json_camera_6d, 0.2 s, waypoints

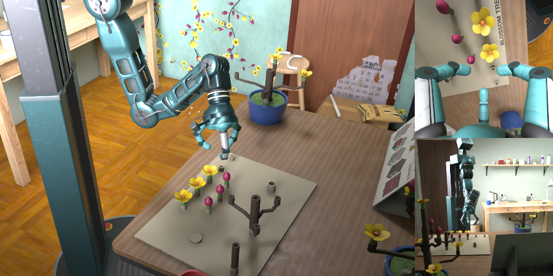R 36 37 1219, 1 83 56, -21 -54 81, 53, tips 0 -35 140, 30 17 140, -30 17 140. Base. Camera 824, 0 -83 -55
{"arm": {"position": [0.036, 0.037, 1.219], "rotation": [-0.978, 0.122, -0.172, -0.210, -0.543, 0.813], "gripper": 0.053, "thumb": [0.000, -0.035, 0.140], "index": [0.030, 0.017, 0.140], "middle": [-0.030, 0.017, 0.140]}, "base": [0.000, 0.000, 0.000]}

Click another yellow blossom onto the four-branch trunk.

{"arm": {"position": [0.000, 0.065, 1.187], "rotation": [-0.998, 0.028, -0.047, -0.055, -0.548, 0.835], "gripper": 0.053, "thumb": [0.000, -0.035, 0.140], "index": [0.030, 0.018, 0.140], "middle": [-0.030, 0.017, 0.140]}, "base": [0.000, 0.000, 0.000]}
